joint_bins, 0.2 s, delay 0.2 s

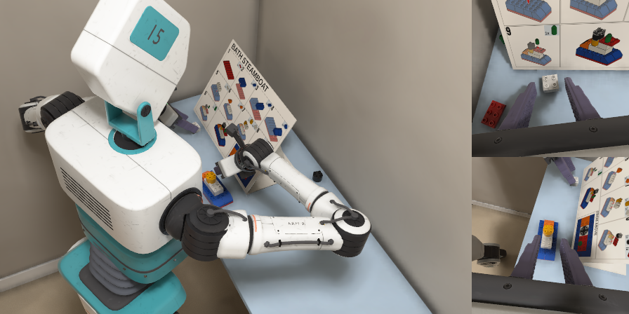R joints 76 41 -90 126 -112 52 13, 376 21 176, 16 59 -79, 97 -25 0, 37. L joints 4 53 -21 109 -144 51 22, 514 326 43, 62 -12 -77, -19 -98 0, 54. Torso joints 388. Base. Camera -416 -739 1433, 50 45 -74, 69 -72 2

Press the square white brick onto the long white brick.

128 128 128 128 128 128 128 73 131 124 125 122 127 126 125 107 128 128 128 128
